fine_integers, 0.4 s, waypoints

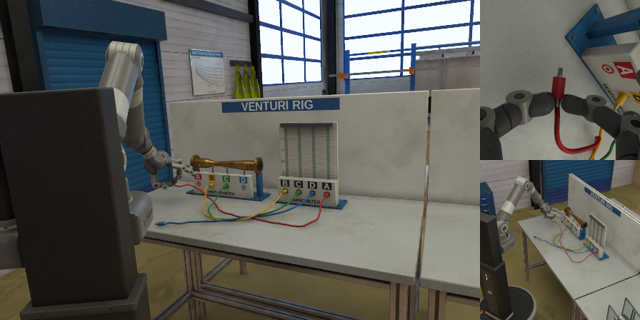R 735 -79 83, 37 -42 -83, 17 -85 50, 6, tips 0 -18 159, 30 96 176, 0 12 161, -30 95 176. Base. Camera -824 -316 479, 98 -4 -20, -5 -100 -6
73541,-7946,8268,25868,3578,4479,642,0,-1821,15888,3034,9627,17601,0,1152,16065,-3034,9507,17597,0,0,0

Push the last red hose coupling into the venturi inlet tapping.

73153,-12580,7204,23375,-1128,3052,0,0,77,14587,3034,9601,17617,0,-1646,14069,-3034,9513,17590,8,0,1
